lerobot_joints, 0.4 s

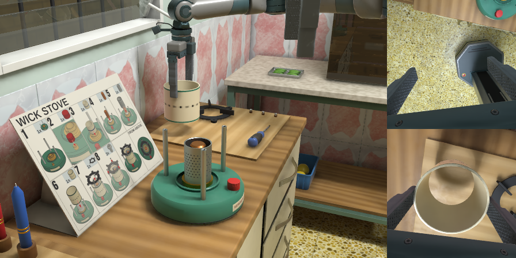R joints 83 50 -88 77 86 -86 45, 687 -425 1019, 0 0 -100, -31 -95 0, 121. L joints 122 55 -88 122 -59 103 -108, 436 272 1319, 0 0 -100, 0 -100 0, 128. Torso joints 825. Base. Camera 563 993 1455, 6 -92 -38, -100 -6 0
{"right_j1.pos": 83.0, "right_j2.pos": 50.1, "right_j3.pos": -87.6, "right_j4.pos": 77.2, "right_j5.pos": 86.0, "right_j6.pos": -85.9, "right_j7.pos": 45.2, "right_grip.pos": 95, "left_j1.pos": 121.9, "left_j2.pos": 54.9, "left_j3.pos": -87.8, "left_j4.pos": 122.5, "left_j5.pos": -58.9, "left_j6.pos": 103.2, "left_j7.pos": -108.4, "left_grip.pos": 100, "t1.pos": 825.3, "forward.pos": 0.0, "left.pos": 0.0, "turn_left.pos": 0.0}

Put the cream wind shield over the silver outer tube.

{"right_j1.pos": 88.1, "right_j2.pos": 44.8, "right_j3.pos": -87.2, "right_j4.pos": 89.0, "right_j5.pos": 88.5, "right_j6.pos": -91.4, "right_j7.pos": 62.2, "right_grip.pos": 89, "left_j1.pos": 122.0, "left_j2.pos": 54.9, "left_j3.pos": -87.8, "left_j4.pos": 122.3, "left_j5.pos": -58.7, "left_j6.pos": 103.3, "left_j7.pos": -108.4, "left_grip.pos": 100, "t1.pos": 823.9, "forward.pos": -0.1, "left.pos": 0.0, "turn_left.pos": 0.0}
